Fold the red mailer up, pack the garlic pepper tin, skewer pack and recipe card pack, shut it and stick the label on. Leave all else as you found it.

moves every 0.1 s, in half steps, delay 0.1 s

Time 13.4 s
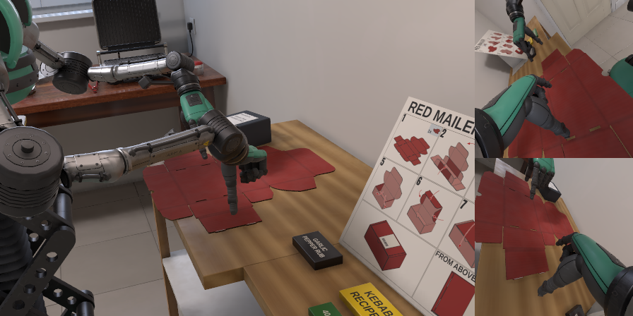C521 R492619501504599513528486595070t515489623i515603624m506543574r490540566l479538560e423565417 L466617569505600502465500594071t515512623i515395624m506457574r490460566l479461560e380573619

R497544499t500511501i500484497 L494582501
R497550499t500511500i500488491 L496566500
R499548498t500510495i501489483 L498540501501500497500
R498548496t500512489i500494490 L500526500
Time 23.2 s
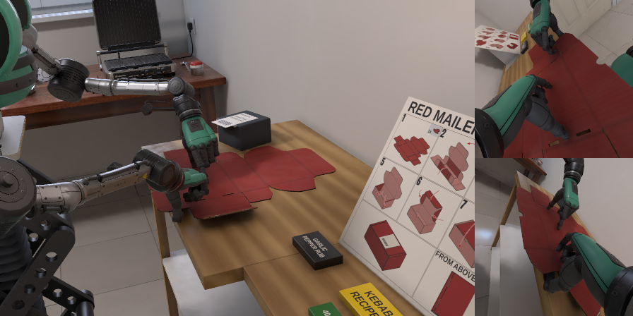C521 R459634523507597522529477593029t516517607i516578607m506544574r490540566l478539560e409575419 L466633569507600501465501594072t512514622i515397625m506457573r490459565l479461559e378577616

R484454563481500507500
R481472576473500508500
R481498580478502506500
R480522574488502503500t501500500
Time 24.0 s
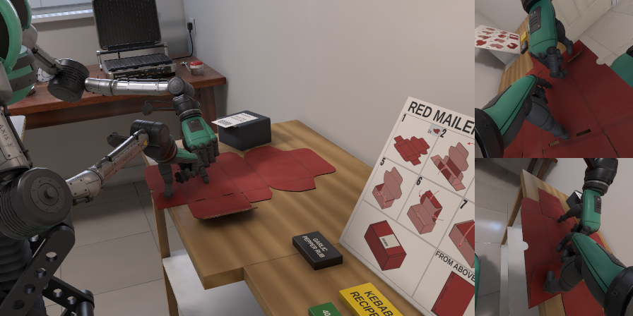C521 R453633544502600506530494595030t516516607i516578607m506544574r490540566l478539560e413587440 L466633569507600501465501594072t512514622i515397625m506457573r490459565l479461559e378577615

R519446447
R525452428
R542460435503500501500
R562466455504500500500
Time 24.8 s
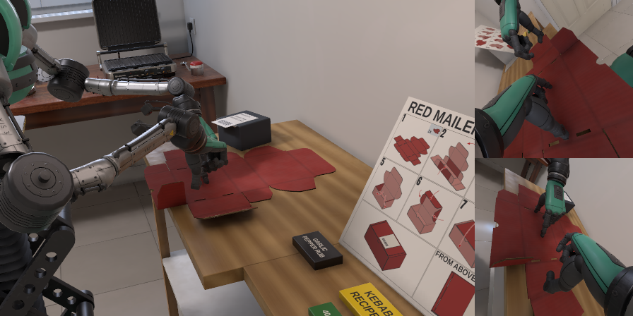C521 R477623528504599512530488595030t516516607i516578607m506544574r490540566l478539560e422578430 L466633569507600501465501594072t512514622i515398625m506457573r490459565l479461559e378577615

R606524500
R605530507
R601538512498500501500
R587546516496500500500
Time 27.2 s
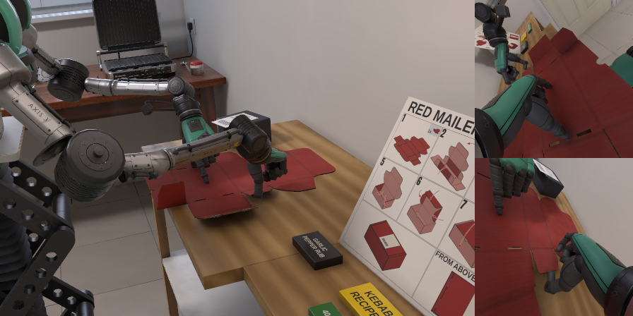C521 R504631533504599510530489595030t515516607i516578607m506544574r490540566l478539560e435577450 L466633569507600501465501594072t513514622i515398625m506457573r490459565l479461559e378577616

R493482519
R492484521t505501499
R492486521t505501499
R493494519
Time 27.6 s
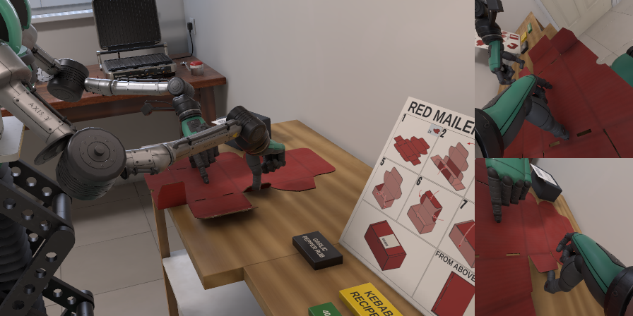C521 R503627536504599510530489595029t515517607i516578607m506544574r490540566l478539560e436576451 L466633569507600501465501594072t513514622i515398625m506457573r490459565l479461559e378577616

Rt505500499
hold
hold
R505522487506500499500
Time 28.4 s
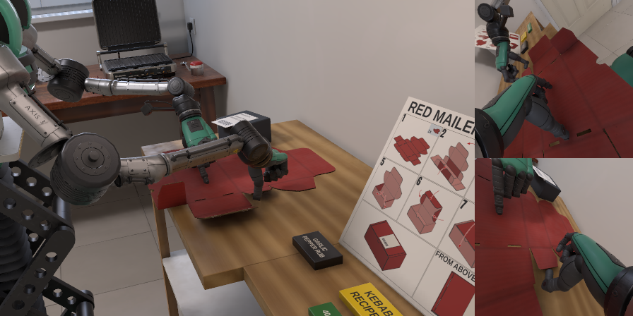C521 R505635531506598519529481594029t520517607i516578607m506544574r490540566l478539560e433579449 L466633569506600501465501594072t513514622i515398625m506457573r490459565l479461559e378577616

R492512530508500498500t496499500
R486484544502500499500
R484462554495500503500t498499500
R483454566483500506500t499500500
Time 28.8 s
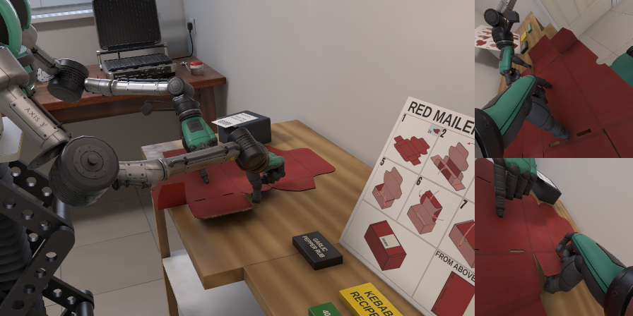C521 R503632539506598520529479593030t516516607i516578607m506544574r490540566l478539560e433579452 L466633569506600501465501594072t513514622i515398625m506457573r490459565l479461559e378577616

R477470577473500508500
R477498582478500506500
R479524577t501500500
R483542557t504502499
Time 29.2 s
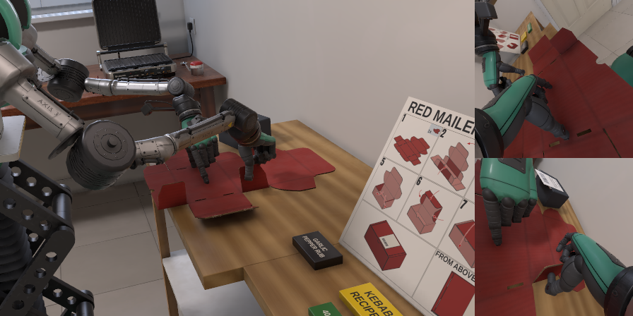C521 R498630553503600506529493595033t512514608i516578607m506545575r490540566l478539560e437577464 L466633569507600501465501594072t513514622i514398625m506457573r490459565l479461559e378577615

R490546536501502502500t505503499
R503506501
R511464472t501503499i500497500
R520450444500498500500t500508499i501492500
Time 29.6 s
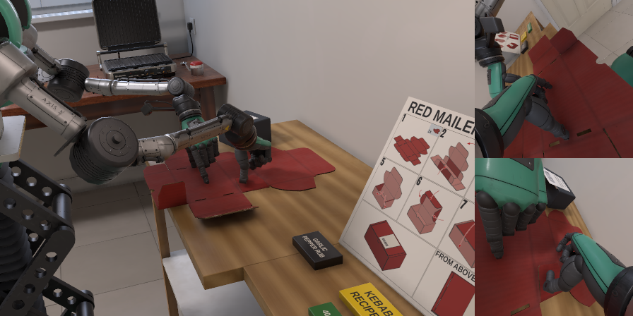C521 R497631555502600506530493595029t517517607i516578607m506544574r490540566l478539560e437577466 L466633569506600501465501594072t513514622i514397625m506457573r490459565l479461559e378577616

R523458431499494498500t500512500i501488501
R520478448498482496500t500505501i500499500
R515494475496470495500t500505499i501495498m500500498r500500498l501500498
R511502490495462494500t499494500i500497500m500500501r500501500l501500500
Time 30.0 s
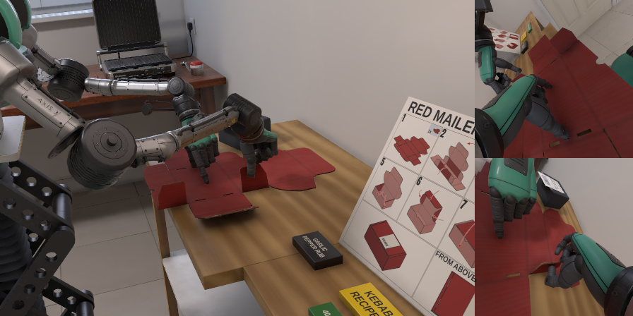C521 R501626545504600505518494598016t517526607i517570607m506544574r490540566l479539559e439575459 L466633569507600501465501594072t513514622i514398625m506457573r490459565l479461559e378577616

R509504491495460494500t500500499m500500501r500500501
R509504491495460494500t500501500i500497501m500500501r500500501
R509504491495462494500t501503500
R509504491497462493500t501504500
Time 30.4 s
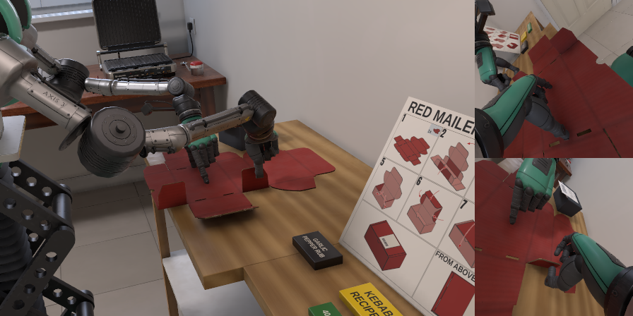C521 R503626543508600503490497599013t517526606i517566608m506543574r490540566l479539560e443571463 L466633569507600501465501594072t513514622i514398625m506457573r490459565l479461559e378577616

R507504492497464493500t501505498i501494497m500500499r500500499l500500499
R506502495497476495500t500501500i500499500m500500501r499500500l500499500
Rt500502500i500497499m500500499r500500499
Rt500499501i500503501m500500501r500500501
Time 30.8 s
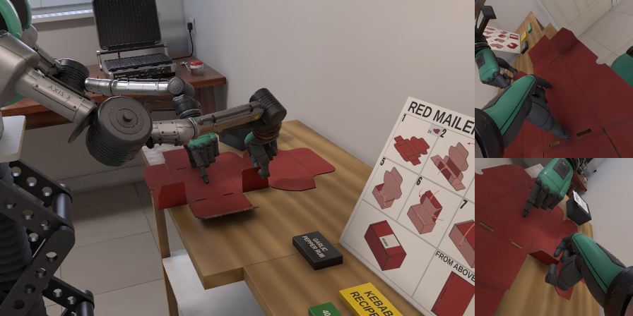C521 R504627542511599504472500596009t517529606i518563607m506543574r490540566l479539560e445569466 L466633569506600501465501594072t513514622i514398625m506457573r490459565l479461559e378577616

hold
hold
hold
R502502499
R504504498
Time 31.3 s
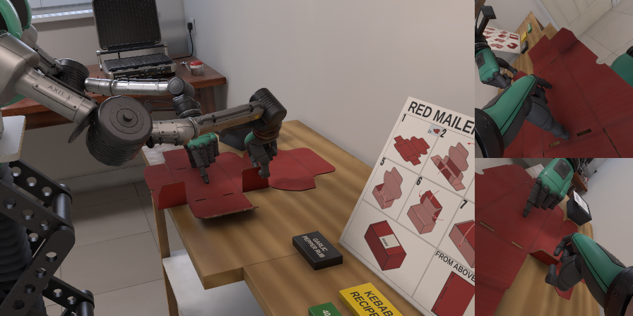C521 R504627542511599503473500596010t518529606i518565607m506543575r490540566l479539560e445569466 L466633569506600501465501594072t513514622i514398625m506457573r490459565l479461559e378577616

hold
hold
hold
R504500503 L497490504502502504500
R505498506t500502500i500498500 L499466507
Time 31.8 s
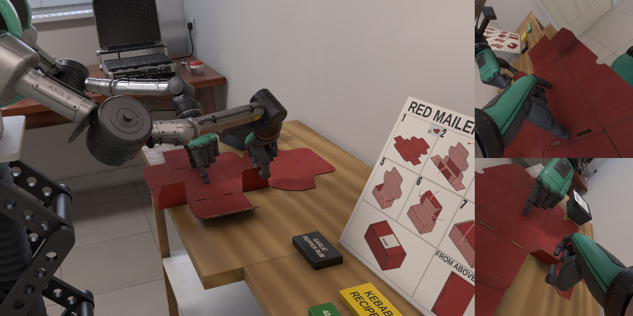C521 R504627542511599503473500596010t518529606i518565607m506543575r490540566l479539560e445569466 L465632569506600502465500594070t513512623i515397625m506457573r490459565l479461559e378577616

Rt500505500i500495500 L502466508500502500500
L500482504t501500500i500499500m500500501r500500501l500500501
Ri500495500
Ri500495500 Lm500500501
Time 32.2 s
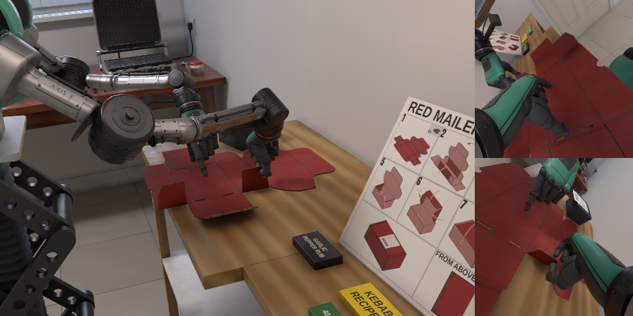C521 R505627543511599503473500596003t518534606i518560608m506543575r490540566l479539560e445568467 L465628570506600502466500594068t515510624i515396624m506457574r490459565l479461559e378576617

Rt500501500i501495500
Rt500502500i501495500
Rt500503500i501495500
Rt500503500i500495500
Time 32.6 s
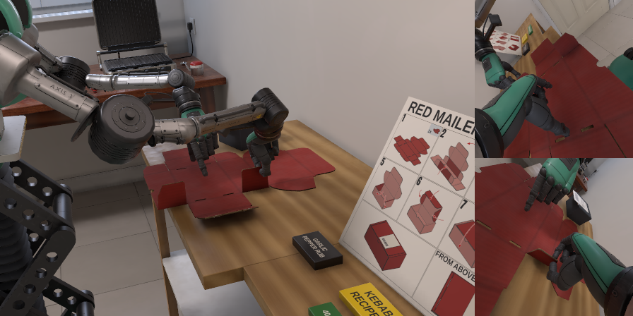C521 R505627543511599503473500596000t518536606i519555608m506543575r490540566l479539560e445568467 L465628570505600502466500594069t515510623i515396624m506457574r490459566l479461559e378575617

Rt500503500
R501500497t500498500i500499500
R504500489t501503498i501496497m500500499r500500499l500501499
R505500478t501507495i502492494m500500497r500500497l500500497
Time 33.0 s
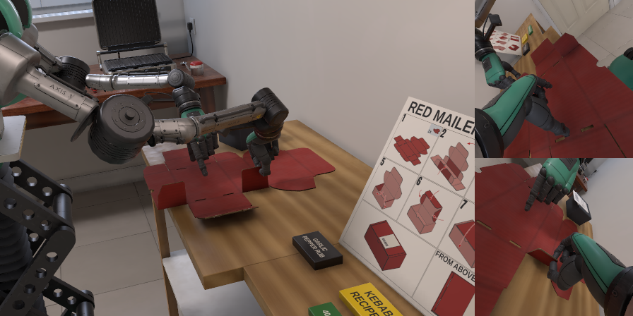C521 R505627542511599503473500596000t518536606i519552608m506543574r490540566l479539560e445568467 L465628570506600502466500594069t515510623i515396624m506457574r490459566l479461559e378575617

R507500472t501511494i502490493l501500497
R507498472m500500497r500500497l501500497
R507500472t501511495i501490494m500500497r500500497l501501497
R509500472m500500497r500500497
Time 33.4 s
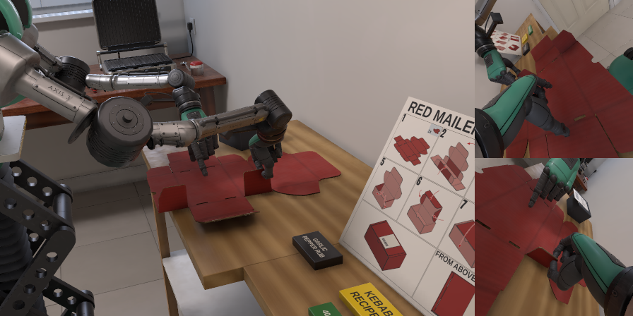C521 R506627536511599504473499596000t518538605i520552607m506543570r490540562l479539556e445568463 L465628570506600502466500594069t515510623i515396624m506457574r490459566l479461559e378575617

R509500472m500500497r500500497l500500498
R507498472t501508496i501492495l500500499
R503500483t500503498i500497498m500500501r500500501
Rt500499500i500501500l500500501
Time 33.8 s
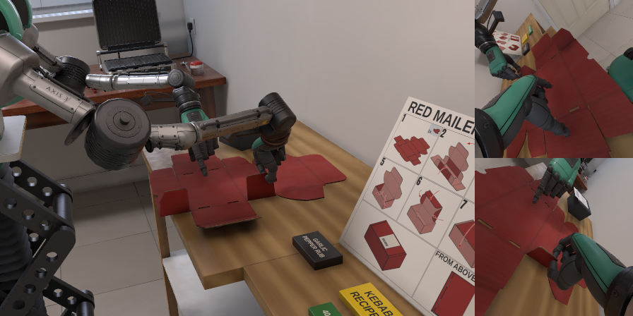C521 R508627531511599504473499596000t518538606i522552608m506543568r490540560l479540554e445568461 L465628570506600502466500594069t515510623i515396624m506457574r490459566l479461559e378575617

R500500500t499498500
Rt500497500i500502500
Rt500497500i500503500
Rt500494502i498507500m500500501r500500501l501500501
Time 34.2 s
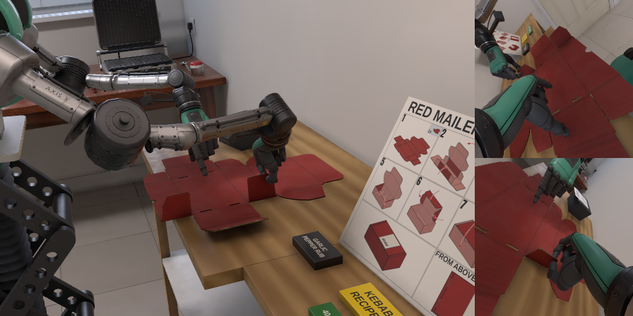C521 R508627531510599503473500596000t518535606i520554608m506543569r490540562l479539555e445568461 L465628570506600502466500594069t515510623i515396624m506457574r490459566l479461559e378575617

Rt500490502i498513500m500500503r500500502l500500502
Rt500491500i498512500m500500504l500500503
Rt500496499r500500502l500500502
Ri499503500r500500502l500500502
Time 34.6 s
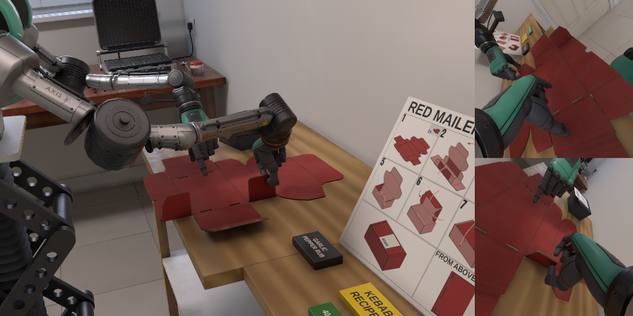C521 R508627531510599503473500596015t518526606i518567608m506543573r490540564l479539558e445568461 L465628570506600502466500594069t515510623i515396624m506457574r490459566l479461559e378575617

Rm500500501
Rr500500502l500500501
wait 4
R497498499
hold
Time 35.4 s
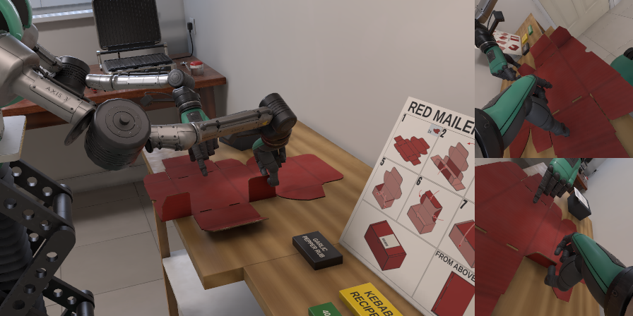C521 R508627531510599503473500596014t518526606i517568608m506543574r490540566l478539559e445568461 L465628570506600502466500594069t515510623i515396624m506457574r490459566l479461559e378576617

hold
R500498500
hold
R500494500 L500500500
R500472500
R495448498501502502500t499497500i500502499 L501498493t500494501i500503501
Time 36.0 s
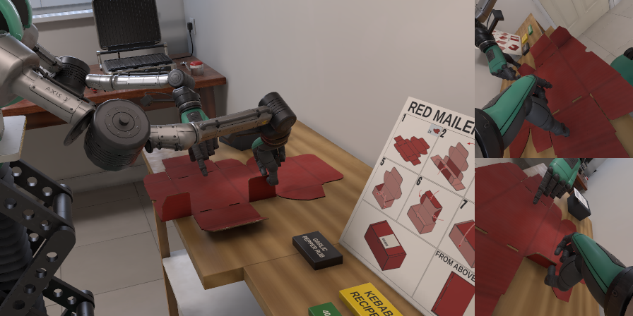C521 R508625531510599503473500596014t518526606i517568608m506543574r490540566l478539559e445568460 L465628570505600502466500594069t515510623i515396624m506457574r490459566l479461559e378576617

R474446492503512505500t499491501i499508499 L507488454500498500500t500488501i500508501
R448458485505524511500t498487504i498513504 L512476423500494500500t500487500i500512501
R437466479506530513500t497485511i498517513e462518421 L498474450496486500500t500488494i500511497
R433470481509528514500t499486515i499517517 L477480509490476498500t499489488i499510492
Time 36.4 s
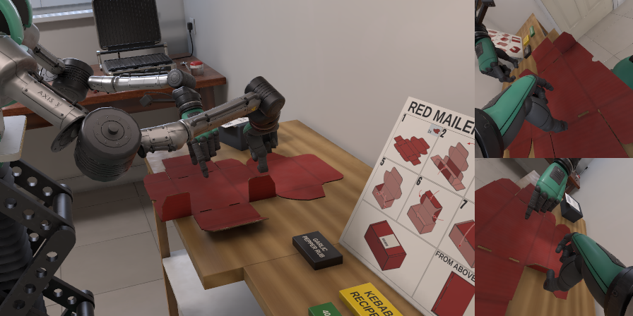C521 R499615529506600505487496599033t516514611i515581613m506543574r490540566l478539559e441570448 L467624560505600501462501592048t516496624i515409625m506457574r490459566l479461560e381577614

R433480494505518511500t500483513i500514512 L459488562486468498500t500489484i500511485
R433494508501504506500t503482507i501512505 L449492589483464497500t501492492i500508493
R437510521496488500500t500486502 L450500599484464499500t500495500i501508495m500500499r500500499l500500499
R439522529494474496500t500492500i500507499 L457510600488466499500t500498497i500501496m500500501r500500501l501500500
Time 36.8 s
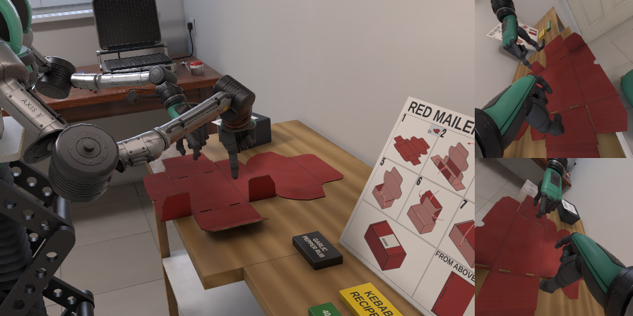C521 R485613529502600506492494599064t517493624i516599625m506543574r490540566l478539559e435573440 L458622575508599492441511580031t516484611i515421614m506457574r490459565l479461559e362574624

R441528535493468495500t498497499 L467526602493468499500t499499498i500500499m500499500r500501500
R445532533492468493500t499500500 L473538606497468499500t500495496i500503500m500500498r500500498l500500498
R462554523494478496500 L477544609500470500500t500501499i500500498m500500501r499500500l500500501
R481572511497488499500 L480540601501472502500t500499501i501504498m500500499r500500499l500500499
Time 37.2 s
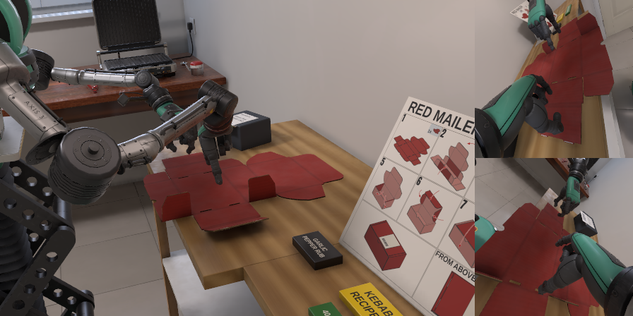C521 R475621535505600502472500596068t515490624i515603624m506543574r490540566l478539559e435575444 L451629597511599491425514564026t516481608i516424612m506456573r490460564l479461558e348569629

R495556503 L486526564501482502500t500503498i500497497m500500501r500500502l500500501
R500522500 L494510525t500500499i500499500r500500501
Lt500495498i500504499m500500498r500500498l500500499
L499498498502500499500t500501500i500500499m500500501r500500501l500500501
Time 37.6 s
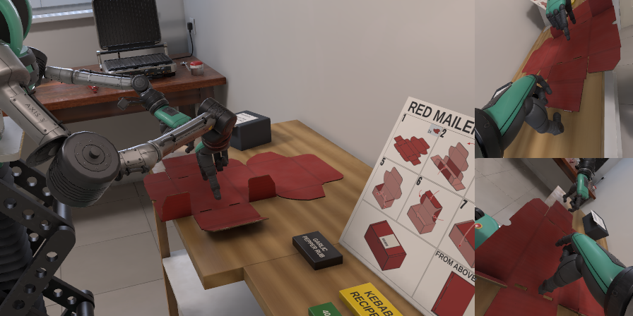C521 R474628536505600502470500595068t515490624i515603624m506543574r490540566l478539559e433577446 L450632605511599492420514558027t516482607i516423610m506456573r490460565l479461559e346568630

Lt500502500i500499498m500500501r500500501
L500500500
hold
Ri501501501m500500503
Rt500499499i503502500m499502517
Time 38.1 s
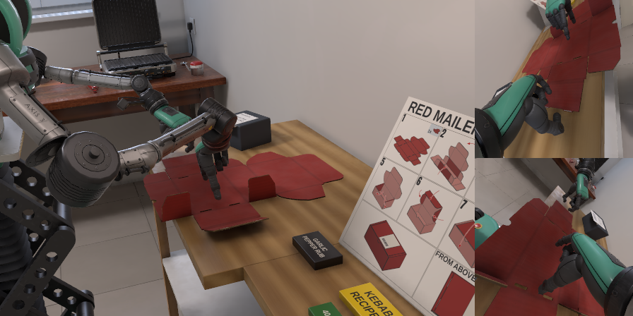C521 R474628536505600502470500595068t515490624i515603624m506543574r490540566l478539559e433577446 L450632605512599492420514558029t516484607i516422608m506456574r490460566l478461560e345568630

Rt500498499i506502500m498521540
Rt500497499i507501500m499545545
Rm501555533
Rm502538513
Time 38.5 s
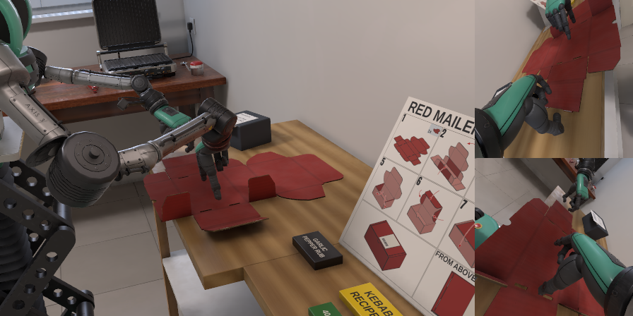C521 R474628536505600502470500595085t515488623i522603625m504572620r490540566l478539559e433577446 L450632605512599492420514558029t516484607i516422608m506456574r490460566l478461560e345568630

Rm501524501
hold
Rm500507499
R498500501t500503501i501501500m500499500
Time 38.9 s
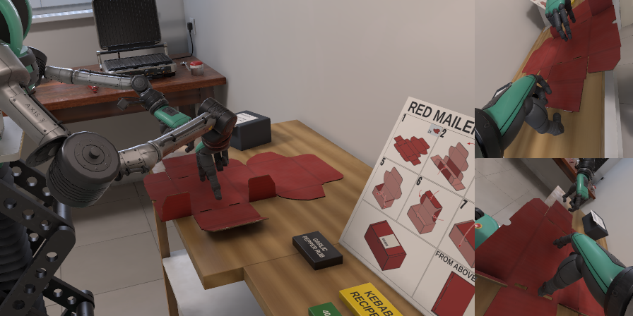C521 R474628536505600502470500595096t515487623i523603625m506605625r490540566l478539559e433577446 L450632605512599492420514558029t516484607i516422608m506456574r490460566l478461560e345568630

R498514501m500498500 L518502505501500502500
R497532499 L538506510503500505500
R499536498 L537514507
R502530499 L520526499
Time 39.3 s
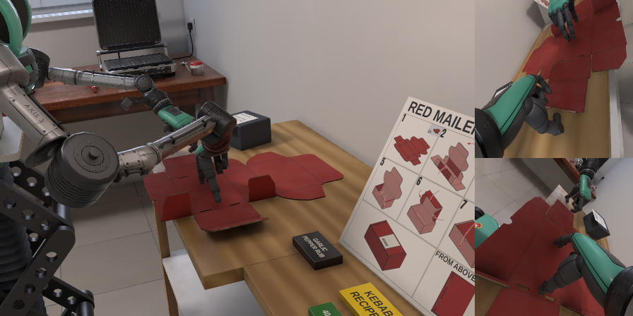C521 R474632535505600502470500595096t515490624i524604625m506604625r490540566l478539559e432578446 L454633606509599493419511558029t516484607i516422608m506456574r490460566l478461560e351570628

R500520500 L505524496
hold
Rm499501501
Lt501501500
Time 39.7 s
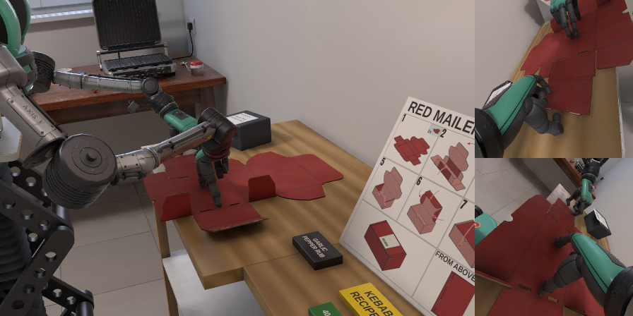C521 R474633536505600503470498595096t515489623i524604625m506603624r490540566l478539559e432578447 L455636606509599494419511558029t515483607i516422608m506456574r490460566l478461560e352572627

Rt500503501i499500500 L500508500500500500500
Rm499502502 L501506493t501501500
L504504485
Rm499503502 L507504483t502501500
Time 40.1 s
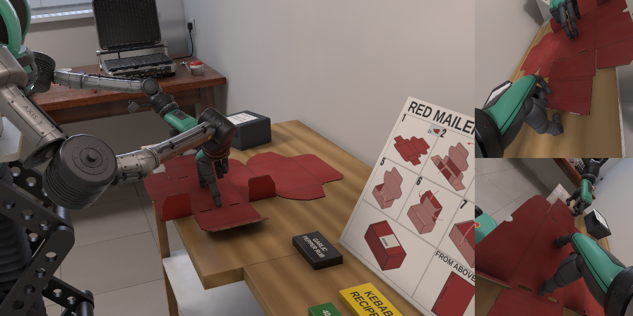C521 R474633536505600504470498595096t515489623i523604625m507602625r490540566l478539559e432578446 L456636605509599494419511558029t514484607i516422608m506456574r490460566l478461560e353572627

R501520497t500504501 L506504488
Ri501500500 L503502492t502500500
hold
Rm499504501 L502500495t503499500
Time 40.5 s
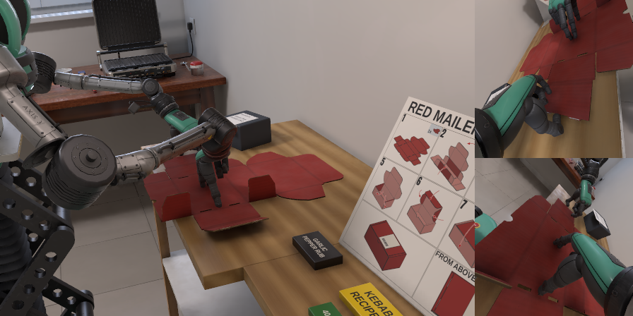C521 R474633536505600504470498595096t515489623i523604625m507603626r490540566l478539559e432578446 L456636604509599495419511558031t514485607i516422608m506456574r490460566l478461560e353572626

L502496495
Rt500505501 L504492494
L503488492t504498499
Rm498505500 L503484492
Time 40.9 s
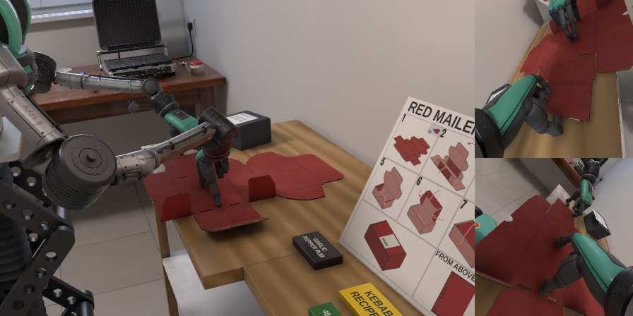C521 R474633536505600504470498595096t515489623i524604625m507603626r490540566l478539559e432578446 L456635604509599494419511558031t514485608i516422608m506456574r490460566l478461560e353572627

L503484492
Rt500506501 L504484489t505497498
L505482487
Rt500506501 L506480484
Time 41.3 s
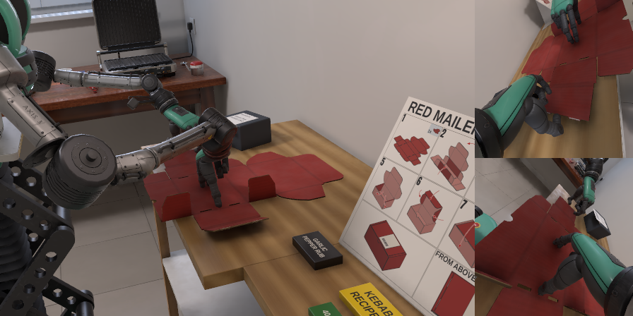C521 R474633536505600504470498595096t515489623i524604625m507603625r490540566l478539559e432578446 L456631603509599495420511558031t514485608i516422608m506456574r490460566l478461560e353571628

L507480481t505497498
Rt500505501m498505500 L508480479t506497498
Rm497505500 L508482476
L509484473
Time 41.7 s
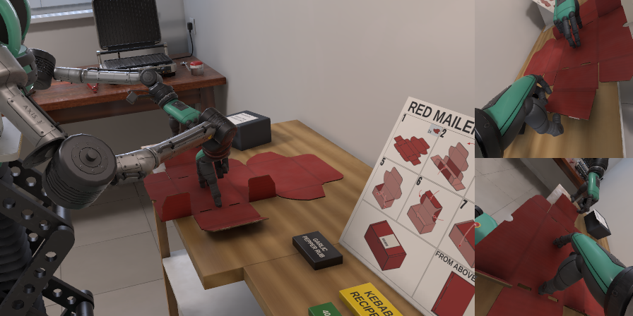C521 R474633536505600503470498595096t515490623i524604625m507604625r490540566l478539559e432578446 L457627602509599495420511558030t515484607i516422608m506456574r490460566l478461560e353570629

L510486471
L511488468
Rm499503501 L510490466
Rm500501501 L508498474
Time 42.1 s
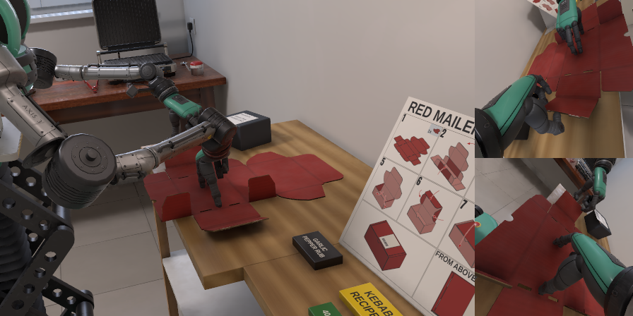C521 R474633536505600503470499595096t515490623i524604625m505607625r490540566l478539559e432578446 L458622598509599495420511558028t517482606i516422608m506456574r490460566l478461560e355570629

L505506482t503501499
Ri499499500m500500501
Rm500499501 Lt502503500
Rm500498501 L500512496t501504501
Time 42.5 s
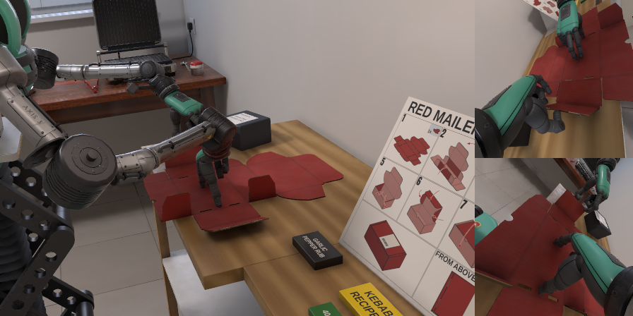C521 R474633536505600503470499595096t515490623i524604625m505607625r490540566l478539559e432578446 L459621596509599494419511558026t518480605i516422608m506456574r490460566l478461560e355570628

L483514506497500499500t501505501
Rm500497501 L462516514496500495500
L445518495t501504500
Ri501500500m500496501 L439514465t498501500e447474514
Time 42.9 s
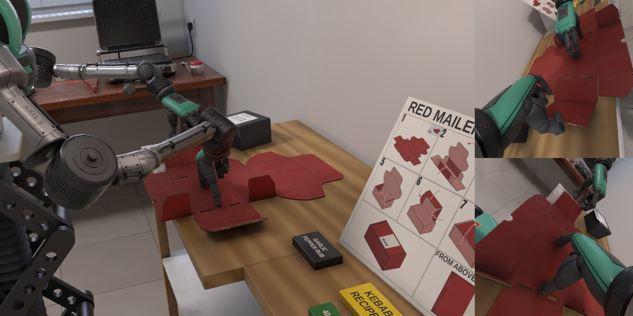C521 R474633536505600503470499595096t516490623i523603625m506607625r490540566l478539559e432578446 L454622597511599493420513558030t519484607i516422608m506456574r490460566l478461560e348567630

Rm500496502 L446520442t497499500
Rt499505501m500495502 L460530435501500502500
L474540432502500504500
Rm500494502 L483546433502500504500
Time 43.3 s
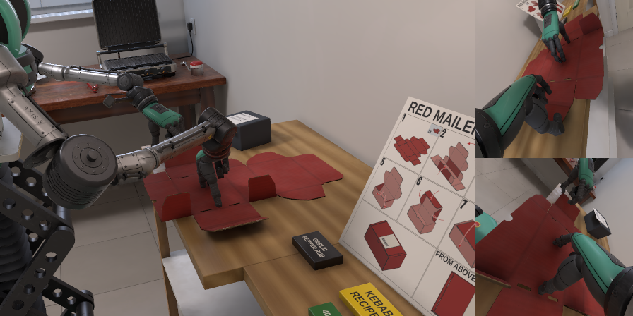C521 R474633536505600503470499595096t516490623i524603625m506606625r490540566l478539559e432578446 L444627585511599493420513558030t516484607i516422608m506456574r490460566l478461560e342568629

L494544450
L501540475501500502500
R499520498496500500500m500493501 L504528494
hold
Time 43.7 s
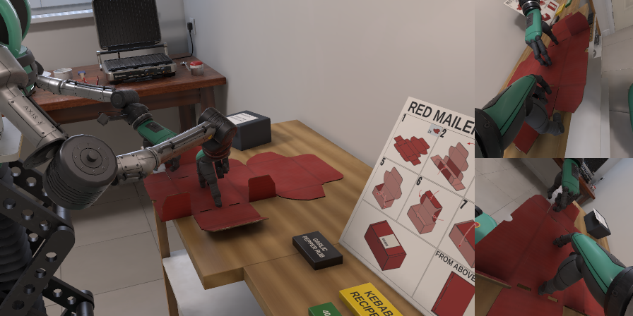C521 R474633536505600503470498595096t515489623i524603625m506606625r490540566l478539559e432578446 L442636577510599494420511558029t516484607i516422608m506456574r490460566l478461560e343573624

hold
Rt499505501m500492502
Ri499501500 Lt500501500
L504504494
Rm501491502 L506504486
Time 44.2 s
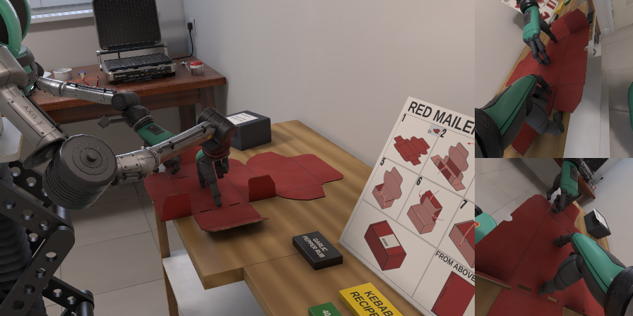C521 R474633536506600503470499595096t515489623i523604625m506606625r490540566l478539559e432578446 L442636576509599495419511558029t516484607i516422608m506456574r490460566l478461560e343574624

Rt498505501 L506504484
Rm501491502 L505504487498500501500
Rm501491502
Rm500491502 L505502491
